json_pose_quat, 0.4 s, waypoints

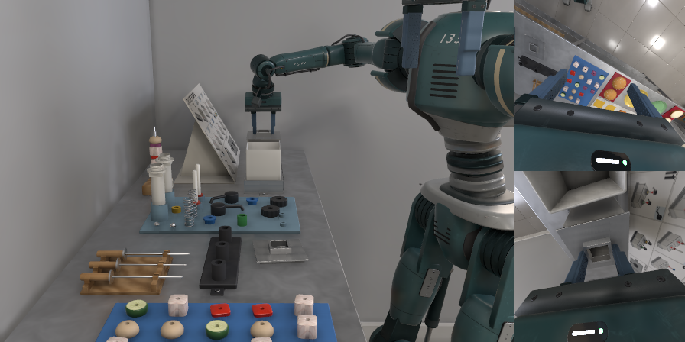R 307 -590 1024, -9 -26 -96, 96 -29 -1, 45. L 351 347 1294, 0 0 -100, 0 100 0, 110. Base. Camera 763 942 1341, -26 -93 -27, -96 27 0
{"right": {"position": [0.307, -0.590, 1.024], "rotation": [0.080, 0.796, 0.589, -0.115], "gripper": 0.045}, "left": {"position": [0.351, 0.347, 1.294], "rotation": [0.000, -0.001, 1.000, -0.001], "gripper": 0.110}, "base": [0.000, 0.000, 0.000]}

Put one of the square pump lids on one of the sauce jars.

{"right": {"position": [0.307, -0.593, 1.023], "rotation": [0.073, 0.795, 0.591, -0.115], "gripper": 0.039}, "left": {"position": [0.351, 0.348, 1.294]}}
